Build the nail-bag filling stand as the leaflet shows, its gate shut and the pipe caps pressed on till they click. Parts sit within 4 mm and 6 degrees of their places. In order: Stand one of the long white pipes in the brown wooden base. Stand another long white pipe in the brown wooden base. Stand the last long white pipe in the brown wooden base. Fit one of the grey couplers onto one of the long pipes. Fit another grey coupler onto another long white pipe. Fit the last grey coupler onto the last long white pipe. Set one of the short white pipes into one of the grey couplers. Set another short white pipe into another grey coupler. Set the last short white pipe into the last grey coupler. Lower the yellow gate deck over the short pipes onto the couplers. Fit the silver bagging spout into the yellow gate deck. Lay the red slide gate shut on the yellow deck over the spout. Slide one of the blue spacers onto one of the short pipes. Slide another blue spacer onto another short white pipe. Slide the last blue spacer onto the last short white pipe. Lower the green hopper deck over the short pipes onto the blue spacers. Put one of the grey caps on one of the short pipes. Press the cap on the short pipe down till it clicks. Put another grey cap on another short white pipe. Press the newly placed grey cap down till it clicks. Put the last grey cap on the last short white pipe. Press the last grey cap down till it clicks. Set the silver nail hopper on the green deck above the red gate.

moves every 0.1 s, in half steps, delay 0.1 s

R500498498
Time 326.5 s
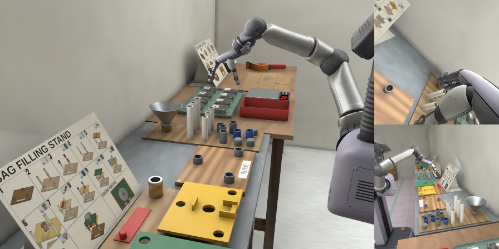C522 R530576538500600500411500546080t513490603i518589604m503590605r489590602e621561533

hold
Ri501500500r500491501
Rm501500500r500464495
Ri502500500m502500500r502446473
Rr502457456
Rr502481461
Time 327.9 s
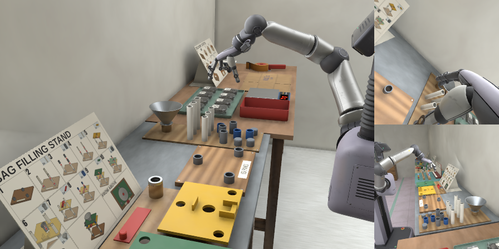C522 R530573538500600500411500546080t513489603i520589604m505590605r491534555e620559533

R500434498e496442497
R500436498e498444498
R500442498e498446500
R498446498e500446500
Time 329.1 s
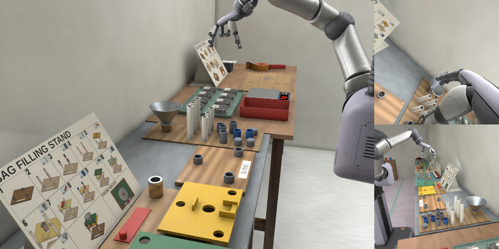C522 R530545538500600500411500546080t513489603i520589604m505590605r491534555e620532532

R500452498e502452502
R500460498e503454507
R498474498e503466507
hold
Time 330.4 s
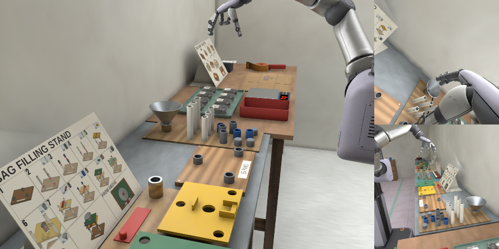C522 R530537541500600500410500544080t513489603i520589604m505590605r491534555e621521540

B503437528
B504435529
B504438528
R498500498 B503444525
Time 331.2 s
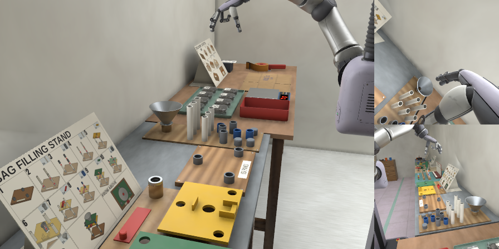C522 R534537571500600499405500531080t513489603i520589604m505590605r491534555e624521581

hold
hold
hold
hold
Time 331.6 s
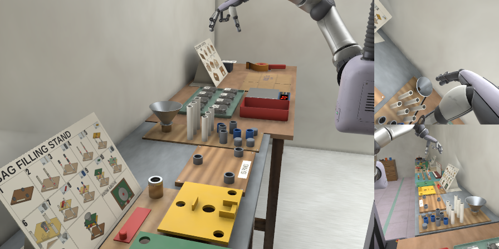C522 R534537571500600500405500530080t513489603i520589604m505590605r491534555e624521582

hold
hold
hold
R487512504t500505501i500492501m500494500
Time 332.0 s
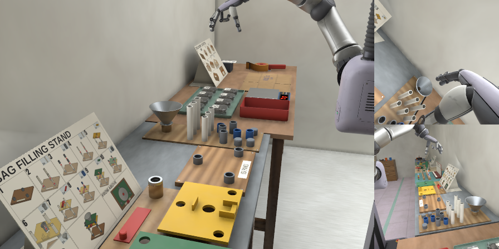C522 R534537572500600500405500530080t513489603i520589604m505590605r491534555e624521583

R473528516500498500500t500512501i500485501m500488500
R453552529500494500500t500512501i500487500m500488500
R435570538500490500500t500512500i500489500m500488500
R424586543500488500500t500511500i500495500m500488500
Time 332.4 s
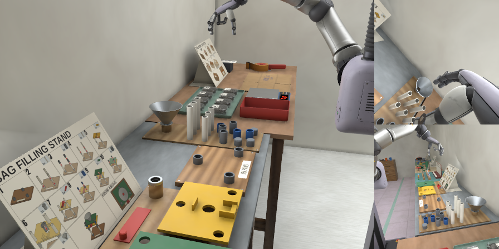C522 R530541574500600499404500529065t513499605i520576605m505579605r491534555e622522583

R420594546500488500500t500505500i500495500m500495500
R422598545502486500500t500505500i500496500m500495500
R426602543502486502500t501514499i500492500m500494499r500500499e444552509
R433608538502486502500t500502500i500499500m500498500r501500500e448556510
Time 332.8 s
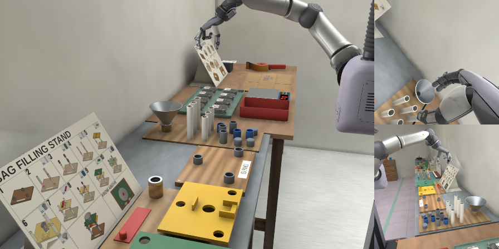C522 R517556582501600499402501522048t513508605i520569605m505570605r491534555e613528584

R440614535500486502500t501513498i500494499m500493498r500500499e450560508
R449618530500486500500t499495500i500503500m500502500r500500501e457558505
R458622526500486500500e463560506
R469626517502486500500e470562510
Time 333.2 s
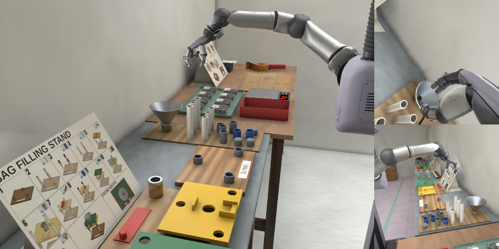C522 R507575589500600499401501514033t513518604i520564605m505564604r492534555e604538585

R476630512502488502500i500501500
R485628508502490502500t500499500
R491620505500492502500
R496598501
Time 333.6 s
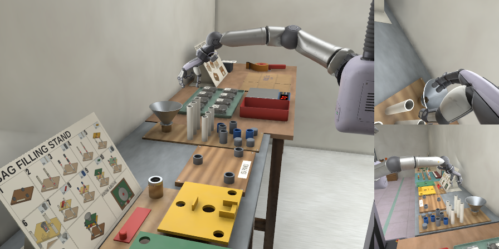C522 R502597592500600500400500506044t512511604i520568605m505568605r492534556e599548587

R500574498
R500542498
R503518496
hold
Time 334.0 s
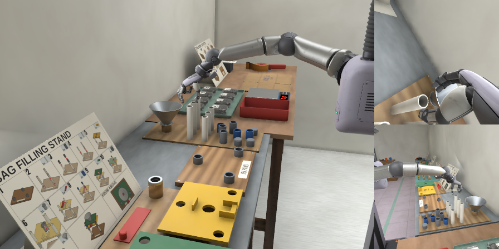C522 R501612592500600500400500504044t512511604i520567605m505568605r492534556e597554587

hold
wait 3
R501496496
R501494496
hold
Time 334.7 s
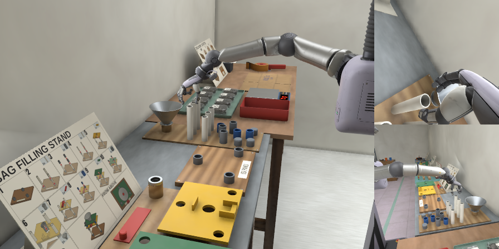C522 R501612592500600500400500504044t512511604i520567605m505568605r492534556e597554587

hold
hold
R502516498t500504500i500496500m500496500
R502534500t500505500i500495500
R502556500500498498500t500505500i500495500m500496500
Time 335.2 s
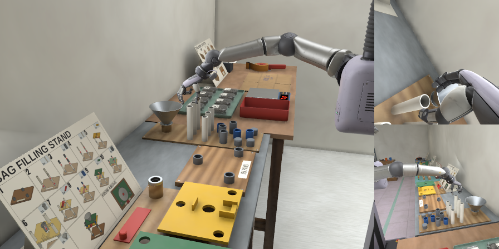C522 R501612592500600500400500504043t512512604i520567605m505567605r492534556e597554587

R502564500t500504500i500495500m500496500
R502564498t500504500i500495500m500496500
R502556498t500504500i500495500m500496500e492534501
R502534498t500504500i500495500m500496500
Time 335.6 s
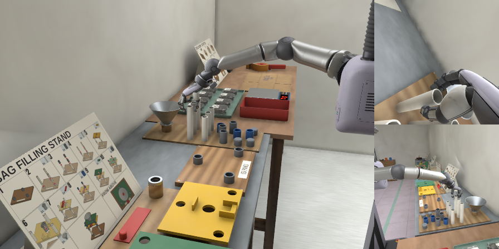C522 R501622592501600500400501503031t512517604i520560605m505562605r492534556e596558587

Rt500504500i500495500m500496500
R500502498t500504500i500495500m500496500
Rt500504500m500496500
Rt500499500i500500499m500496501
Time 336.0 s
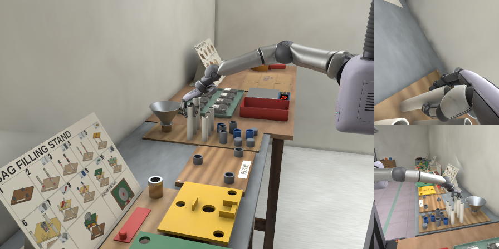C522 R501627592501600500400501503022t512521605i520555606m505557605r492534556e595561587

R502496498t500501499i500498499m500501500
R502480498t501507498i499495499m500499499r500500499
R503458496t501513497i499493499m500497498r500500497
R502428488t501514497i499493498m500495498
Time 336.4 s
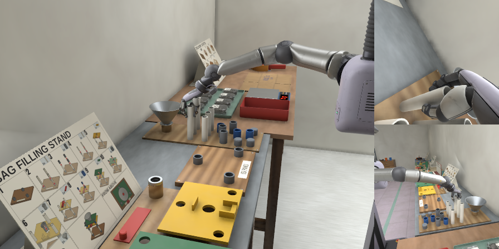C522 R501627592501600500400501503021t512521604i520554605m505556605r492534556e595561587

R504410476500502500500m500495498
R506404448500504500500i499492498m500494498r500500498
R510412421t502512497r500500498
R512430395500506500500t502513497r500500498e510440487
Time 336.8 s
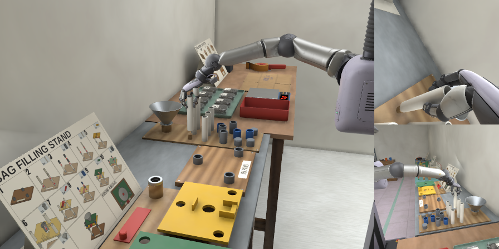C522 R502614589500600500400500504019t512523604i520554605m505555605r492534553e597553587

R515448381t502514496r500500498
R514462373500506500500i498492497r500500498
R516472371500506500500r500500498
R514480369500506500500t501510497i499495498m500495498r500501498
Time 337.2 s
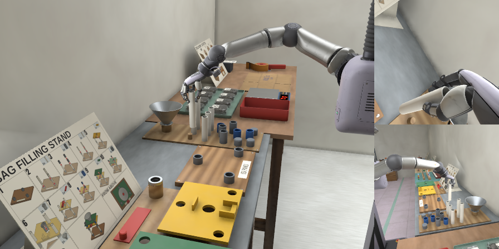C522 R504604571500600500400500507011t513527603i520549605m505554604r492534550e598543584

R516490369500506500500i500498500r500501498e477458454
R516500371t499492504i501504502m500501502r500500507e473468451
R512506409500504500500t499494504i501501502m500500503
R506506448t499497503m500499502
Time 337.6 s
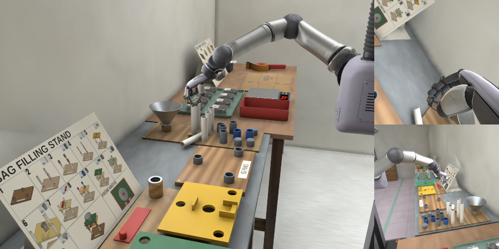C522 R506602549500600500401500510001t514535602i519546604m505549603r492534549e595535577

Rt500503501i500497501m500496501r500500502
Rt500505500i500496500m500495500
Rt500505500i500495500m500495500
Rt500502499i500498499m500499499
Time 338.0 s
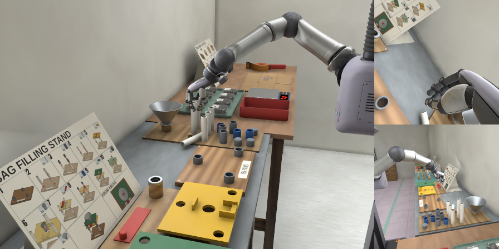C522 R507603543500600500401500511001t513533605i520546606m505547606r492534556e593534574

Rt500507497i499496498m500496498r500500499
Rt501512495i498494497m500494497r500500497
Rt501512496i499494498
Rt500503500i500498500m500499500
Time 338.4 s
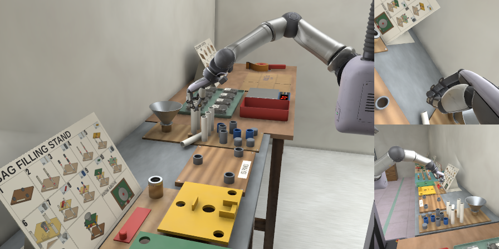C522 R507603543500600500401500511000t513537603i519543605m505543604r492534555e593534574

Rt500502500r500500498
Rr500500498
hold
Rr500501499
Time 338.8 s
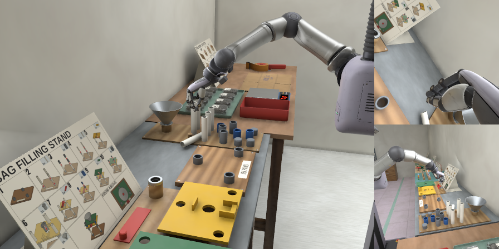C522 R507603543500600500401500511000t513536604i520543605m506543605r492534552e593534574

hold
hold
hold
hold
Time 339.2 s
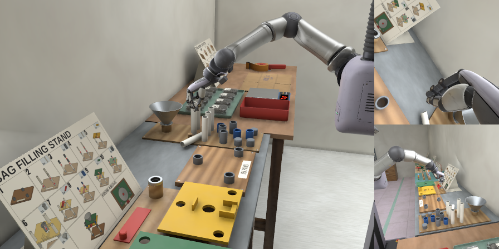C522 R507603543500600500401500511000t513536604i520543605m506543605r492535551e593534574

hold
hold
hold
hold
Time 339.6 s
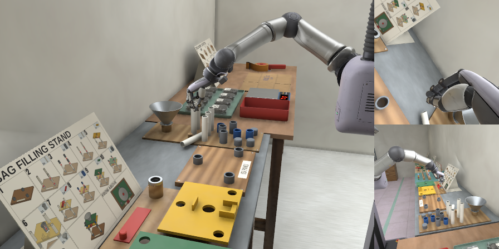C522 R507603543500600500401500511000t513536604i520543605m506543605r492535551e593534574

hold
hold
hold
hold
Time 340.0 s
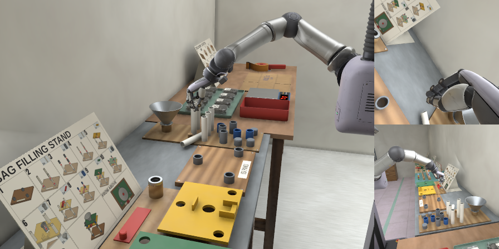C522 R507603543500600500401500511000t513536604i520543605m506543605r492535551e593534574

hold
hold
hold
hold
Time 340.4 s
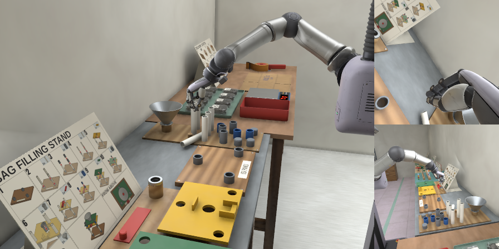C522 R507603543500600500401500511000t513536604i520543605m506543605r492535551e593534574

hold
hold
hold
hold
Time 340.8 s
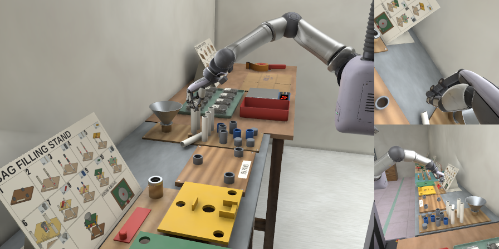C522 R507603543500600500401500511000t513536604i520543605m506543605r492535551e593534574

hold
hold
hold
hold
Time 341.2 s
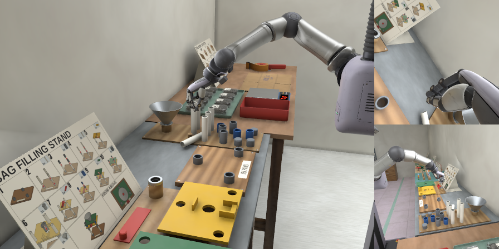C522 R507603543500600500401500511000t513536604i520543605m506543605r492535551e593534574

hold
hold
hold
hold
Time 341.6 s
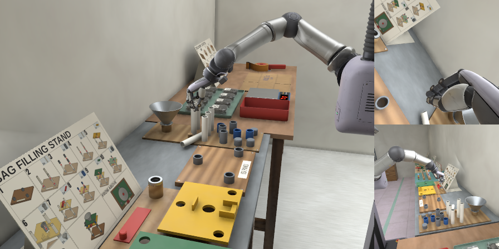C522 R507603543500600500401500511000t513536604i520543605m506543605r492535551e593534574

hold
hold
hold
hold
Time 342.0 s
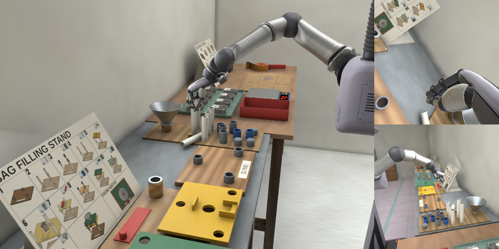C522 R507603543500600500401500511000t513536604i520543605m506543605r492535551e593534574

hold
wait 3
R498506512502504500500t500502499i499499500m499500500
R495516530504508499500t500493501i501508501m500508501r500499502
R489532555509520497500t500480501i501520501m501520501r500499504
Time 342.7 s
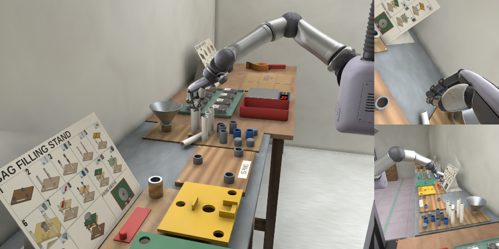C522 R507603544500600500401500512000t513536604i520543606m505544605r492535551e593534574

R487542571511528496500t500475500i501521500m500523500r500499504
R485550583515536494500i499518499r500500503
R482554588517540493500
R482558588517542493500m500503500e464538482
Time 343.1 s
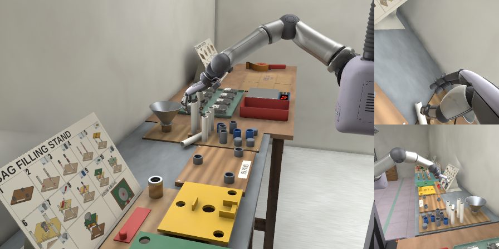C522 R505609555503600505403502525038t513514605i521564606m505566605r492534555e591536573

R482564586517542493500t500498500
R483572580517542493500
R485578572517542495500
R489586557517538495500
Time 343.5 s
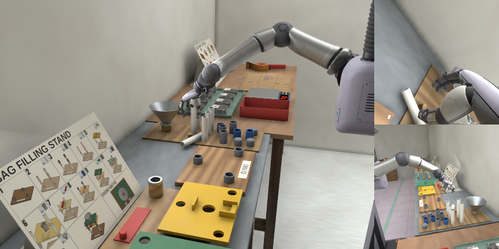C522 R502620570510599513412502548046t512510604i520568605m505568605r492534555e584543569

R492590541515532496500
R496582524510522498500
R498566510
R500540502
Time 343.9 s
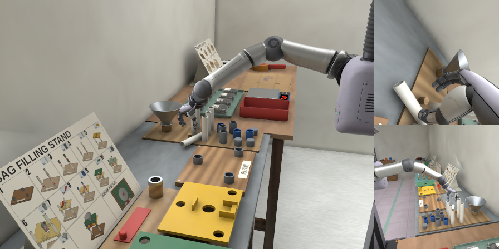C522 R500635579517597519424500565046t512510604i520568605m505568605r492534555e577555563

R502518498500500500500
hold
hold
hold
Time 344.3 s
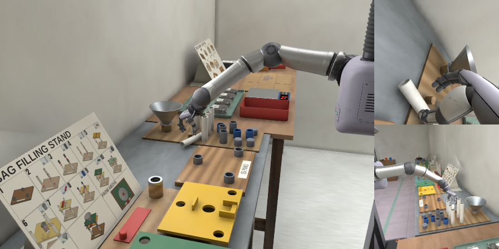C522 R500640579517597519425500566046t512510604i520568605m505568605r492534555e576559562

R500514500t500505500i500496500m500496500e501516504
R500530500t500506500i500495500m500495500
R502546500i500495500m500495500
R502552500t500504500i500495500m500495500
R500544498t500504500i500494500m500495500
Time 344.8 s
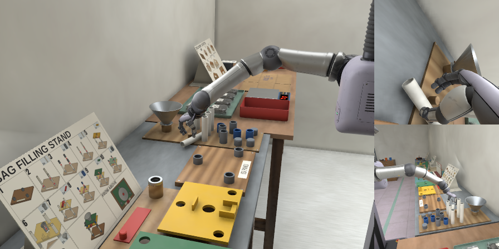C522 R500644580517597519425500566037t512515604i520564606m505564605r492534555e575563562

R500532498t500504500i500495500m500495500
R500518498t500504500i500494500m500495500
Rt500504500i500494500m500495500
Rt500504500i500494500m500495500
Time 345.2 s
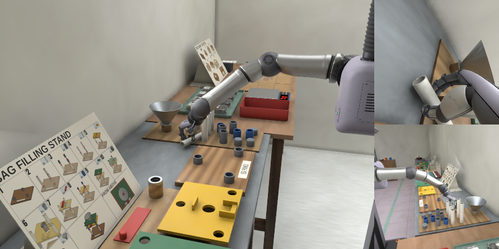C522 R500651580517597519425500566026t513519605i520557606m505558605r492534555e574567560

Rt500499500m500494500
Rt500505499i500497499m500498499
Rt501513497i499495498m500496498r500500498
Rt502521494i499493497m500494496
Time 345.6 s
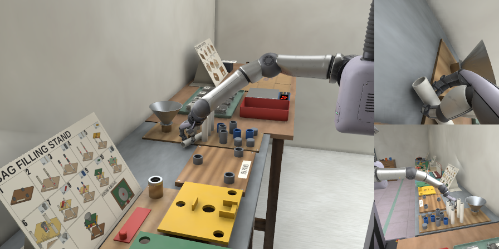C522 R500651580517597519425500566022t512518605i520553606m505554606r492534555e574568560

Rt502520494i499492497m499493496r500500497
Rt502520494i499490497m499491496
Rt502519495r500500498
R499490494m500491497r500500498
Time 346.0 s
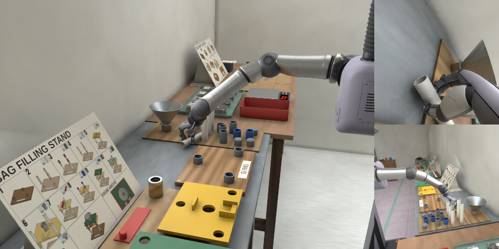C522 R500651580517597519425500566020t513522604i520553605m505555605r492534553e574568560

R494480489497500504500r500500498
R487466480493500509500
R482454475484500514500t502519494r500500498
R477444468477500521500
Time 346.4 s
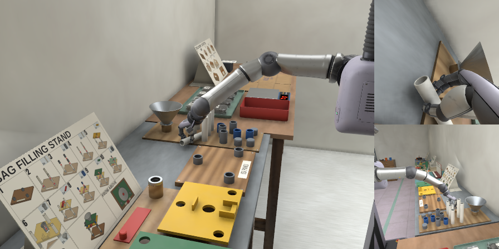C522 R499649578515597518425500566020t513521605i520553605m505555605r492534550e574566560

R473436463470500526500
R474432459467500529500r500501498e523456534
R474432458465500531500e525462536
R479434456465500531500e527466537
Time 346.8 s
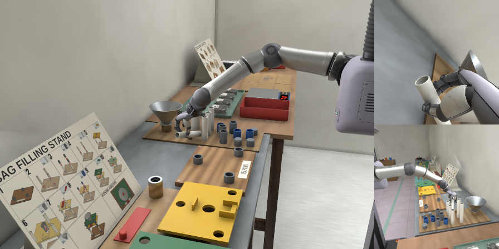C522 R494640572502600503425500566020t513522604i521553605m506555605r492534549e577559564

R480438456465500531500
R484440457465500531500r499501499
R490444460464500533500
R496448459463500533500
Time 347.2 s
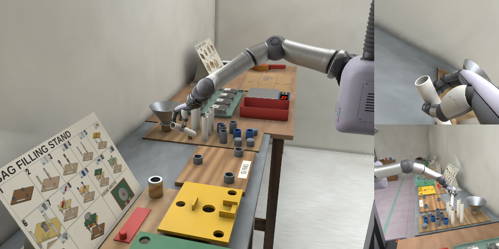C522 R490629565484597482425500566020t513522604i521553605m506555605r492535547e581553570

R500450460463500533500
R505454458465500531500
R510458459465500531500
R517462458465498531500
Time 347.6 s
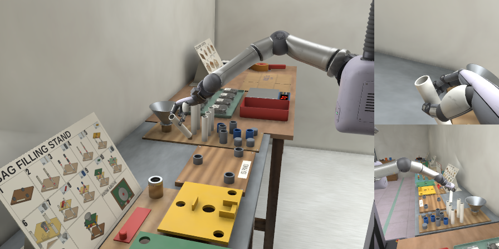C522 R488621558467587463425500566020t513522604i521553605m506555605r491536546e586550575

R521466459463498531500
R527470458463498531500
R531474456463500531500
R535478459467500531500e553592551
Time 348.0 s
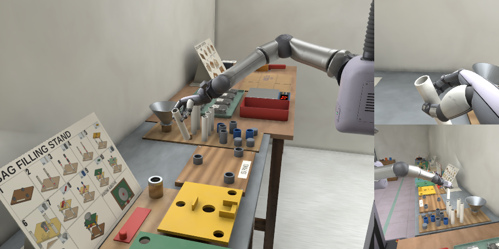C522 R491614550453570446425501566020t513522604i521553605m506555605r491536546e593556585

R536484461469500528500
R536488461472498526500e556626529
R534492461476498523500e557652511
R535498471479500519500e564672494
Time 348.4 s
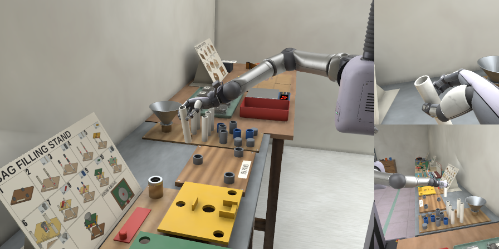C522 R496611543444550434424501565020t513522604i521553605m506555605r491536546e602572592

R534500477481500517500e565670472
R535506481481502517500e567666450
R538512480483502518500e567658432
R540520480483502516500e565640419
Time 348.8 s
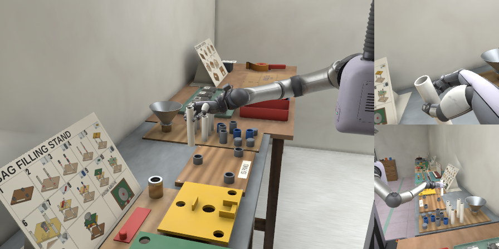C522 R502610537440536429424501565020t513522604i521553605m506555605r491536546e612600589

R534526479488502510500e554608424
R523528481e538574437
R512520486
hold
